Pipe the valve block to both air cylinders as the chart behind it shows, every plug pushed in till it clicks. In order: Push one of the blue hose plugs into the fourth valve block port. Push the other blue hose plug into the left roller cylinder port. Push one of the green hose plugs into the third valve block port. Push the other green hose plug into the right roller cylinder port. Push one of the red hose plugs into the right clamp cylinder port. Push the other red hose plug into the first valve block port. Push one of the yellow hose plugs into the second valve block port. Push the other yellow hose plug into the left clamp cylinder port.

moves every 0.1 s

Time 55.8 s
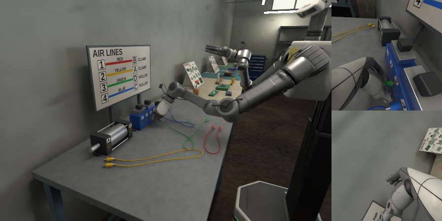C520 R583508596405483472473497596104t509490633i525612635m507613635r489613631e677587618 L484612523459576550535463586001t518462622i519438623m507451567r489453560e581577464

L497499502t503473487i506525484
L497499502t503472487i506526483
Lt503472487
Lt503472487
Lt503472487
Lt503472487
L499499500t503475489i505523486m500501501r500501501
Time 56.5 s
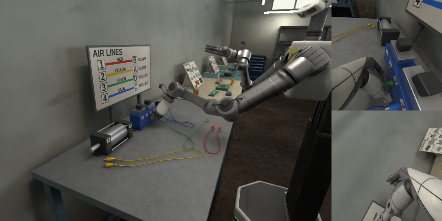C520 R583508596405483472473497596104t509490633i525612635m507613635r489613631e677587618 L483611523459576550535463586001t518462621i519438623m507451567r489453560e581576465

L500499499t501486495i502513493m500501505r500502504
L501500499t500499499i500499499m500502509r500501506
Lt499504501i499495501m500501507r500503508
L503499498i499494501r500502507
L507499497t499503501i499495501m500500502
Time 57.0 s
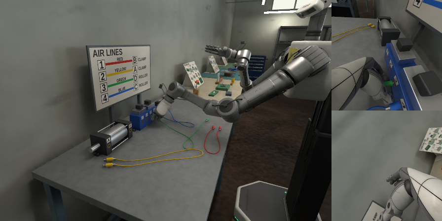C520 R583508596405483472473497596104t509490633i525612635m507613635r489613631e677587618 L484612523459576550536463586006t517466622i518433624m507453576r489457570e581577464

L511500495i500498500m500500502
L513500494t500501500i500501500m500500502r500500501
L510500495t500499500m500500502
L505499497t500499500m500500502
L502499499m500500502
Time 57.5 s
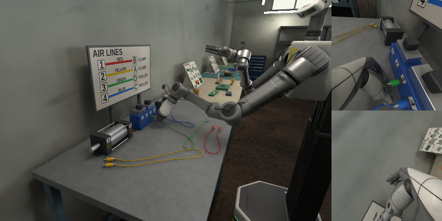C520 R583508596405483472473497596104t509490633i525612635m507613635r489613631e677587618 L488612521459576550535463586006t517466622i518433624m507453579r489457571e584580461

hold
hold
L500499500t501496500i501504500
Lt501495500i501505500
L500499500t501495500i501505500
Lt501495500i500505500
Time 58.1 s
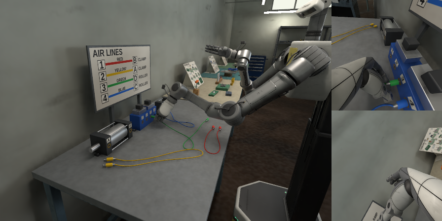C520 R583508596405483472473497596104t509490633i525612635m507613635r489613631e677587618 L488612521459576550536463586000t518461623i519438624m507453580r489457571e583580461

L500499500t501495500i500505500
L499499500t500500499i500505500
L497499501t501495498i501504498
L496499503t501489496i502509495m500500498r500499498
L495498504t502483494i503514492m500500496r500500497
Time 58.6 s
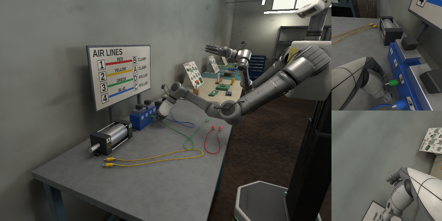C520 R584508595405483472473497596104t509490633i525612635m507613635r489613631e677587618 L487612522459576550535463586000t518460623i519440624m507453579r489456570e583579462

L493498505t502482493i503515492r500500497
L491498505t502482493m500500497r500500497
L491498506t502483493m500500497r500500497
Lt502483493m500500497r500500497
L495498503t502483493m500500497r500500497
